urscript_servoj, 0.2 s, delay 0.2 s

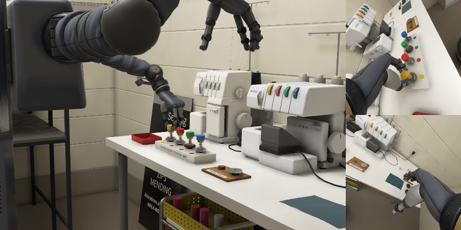R joints 92 91 -52 129 93 -93 39, 379 -362 1137, 0 0 -100, 100 0 0, 96, tips 15 -12 123, 21 106 124, 4 106 125, -13 107 122, -28 104 102. L joints 86 61 -107 81 126 -47 -65, 555 319 832, 1 0 -100, -41 91 0, 21, tips 16 -28 124, 24 -64 125, 6 -65 125, -10 -43 56, -22 -41 51. Torso joints 653. Base. Camera -169 -1252 1134, 42 90 -15, 91 -42 1
servoj([1.6123, 1.5797, -0.9011, 2.2527, 1.6162, -1.6196, 0.6757]) # right
rq_move(0) # right
set_thumb([0.015, -0.012, 0.123]) # right
set_index([0.021, 0.106, 0.124]) # right
set_middle([0.004, 0.106, 0.125]) # right
set_ring([-0.013, 0.107, 0.122]) # right
set_little([-0.028, 0.104, 0.102]) # right
servoj([1.5005, 1.0605, -1.8654, 1.4205, 2.2049, -0.8258, -1.1296]) # left
rq_move(198) # left
set_thumb([0.016, -0.028, 0.124]) # left
set_index([0.024, -0.064, 0.125]) # left
set_middle([0.006, -0.065, 0.125]) # left
set_ring([-0.010, -0.043, 0.056]) # left
set_little([-0.022, -0.041, 0.051]) # left
set_torso([0.653])
set_base([0.000, 0.000, 0.0000])

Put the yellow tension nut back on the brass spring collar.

servoj([1.6071, 1.5849, -0.9075, 2.2544, 1.6116, -1.6091, 0.6737]) # right
servoj([1.4114, 0.7656, -1.7344, 0.9500, 2.2578, -1.4914, -1.9522]) # left
rq_move(239) # left
set_thumb([0.016, -0.049, 0.118]) # left
set_index([0.022, -0.054, 0.123]) # left
set_middle([0.005, -0.058, 0.122]) # left
set_little([-0.021, -0.041, 0.052]) # left
set_torso([0.657])
set_base([0.000, 0.000, -0.0003])
